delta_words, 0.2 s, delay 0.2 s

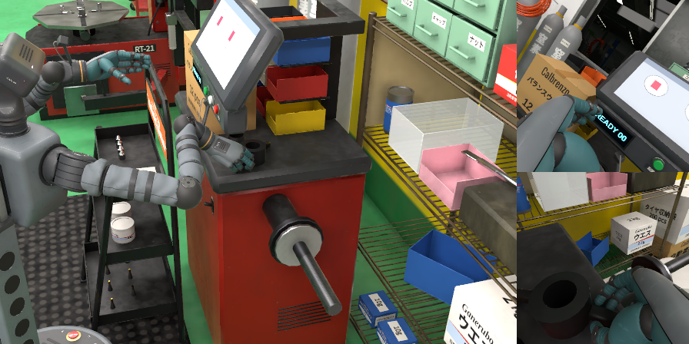R -37 944 1658, 31 79 53, 86 0 -51, 21, tips 16 34 122, 23 70 125, 4 70 123, -9 31 77, -21 39 59. L -324 663 1666, 94 19 -29, -32 20 -93, 96, tips 15 12 123, 21 -106 124, 4 -106 125, -13 -107 122, -28 -104 102. Camera 1776, 1 51 86, 100 -1 0

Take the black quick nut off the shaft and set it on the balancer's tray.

R left 18 up 11 near 38 tipaway 1 tipright 5 open 44t500475502i500516501m503519503r499507492l500500500 L right 0 tipaway 0
